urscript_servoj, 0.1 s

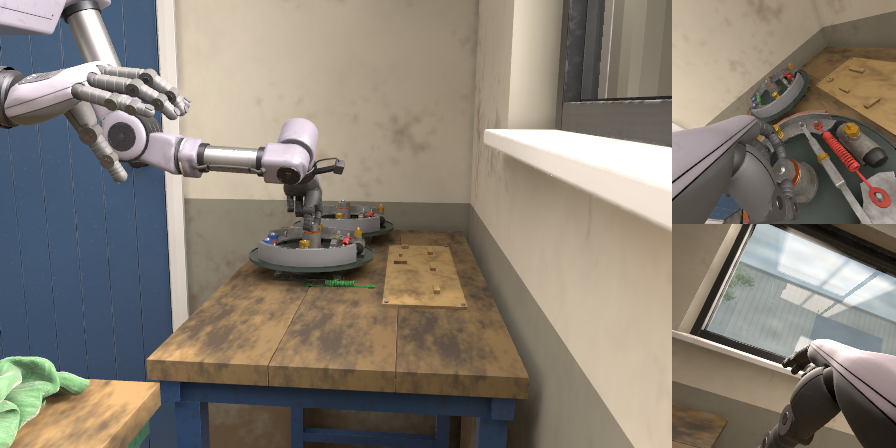R joints -37 8 140 6 -20 19, 381 -256 310, 70 26 -67, 71 -17 68, 96, tips 15 -12 123, 26 105 124, 5 106 125, -16 106 122, -40 102 103. L joints 15 -3 72 -40 -90 94, 474 351 85, -2 0 -100, 3 -100 0, 13, tips 16 -26 108, 23 -66 109, 5 -43 66, -11 -40 59, -27 -38 54. Torso joints 618. Base. Camera 670 -926 346, -11 98 -19, 99 11 0
servoj([-0.6491, 0.1444, 2.4493, 0.1018, -0.3457, 0.3283]) # right
rq_move(0) # right
set_thumb([0.015, -0.012, 0.123]) # right
set_index([0.026, 0.105, 0.124]) # right
set_middle([0.005, 0.106, 0.125]) # right
set_ring([-0.016, 0.106, 0.122]) # right
set_little([-0.040, 0.102, 0.103]) # right
servoj([0.2562, -0.0591, 1.2602, -0.7032, -1.5710, 1.6325]) # left
rq_move(220) # left
set_thumb([0.016, -0.026, 0.108]) # left
set_index([0.023, -0.066, 0.109]) # left
set_middle([0.005, -0.043, 0.066]) # left
set_ring([-0.011, -0.040, 0.059]) # left
set_little([-0.027, -0.038, 0.054]) # left
set_torso([0.618])
set_base([0.000, 0.000, 0.0000])

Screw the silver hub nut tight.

servoj([0.1209, -0.0306, 1.4418, -0.6402, -1.3268, 1.2217]) # left
rq_move(255) # left
set_thumb([0.017, -0.036, 0.104]) # left
set_index([0.022, -0.055, 0.104]) # left
set_middle([0.005, -0.043, 0.064]) # left
set_ring([-0.011, -0.041, 0.057]) # left
set_little([-0.027, -0.039, 0.052]) # left
set_base([0.000, 0.000, -0.0001])
